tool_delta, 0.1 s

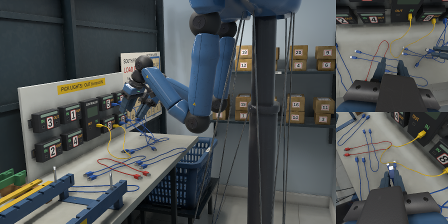R -152 322 1611, -48 75 -45, -69 -2 72, 15. L -191 250 1415, -41 87 29, 57 0 82, 34. Base. Camera 495, 0 19 98, 100 3 0

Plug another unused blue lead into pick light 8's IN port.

R512517497488501512485 L500500500 B500500500
